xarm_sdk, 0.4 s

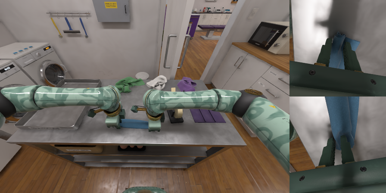R 400 -39 19, 4 0 -100, 100 0 4, 13. L 417 134 20, 4 0 -100, 100 1 4, 24. Base. Head 0 45. Camera 163 0 477, 71 0 -71, 0 -100 0
right.set_servo_cartesian([400.0, -39.2, 19.1, 177.5, 0.0, 89.8])
right.set_gripper_position(104)
left.set_servo_cartesian([417.0, 134.5, 20.4, 177.6, 0.0, 90.5])
left.set_gripper_position(188)
base.move(0.0, 0.0, 0.0)
head.move(0.0, 45.0)

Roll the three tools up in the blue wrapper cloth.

right.set_servo_cartesian([400.6, -39.2, 20.2, 178.1, -0.4, 89.6])
right.set_gripper_position(162)
left.set_servo_cartesian([417.5, 134.7, 20.7, 178.3, -0.1, 90.5])
left.set_gripper_position(281)
head.move(-0.1, 45.0)
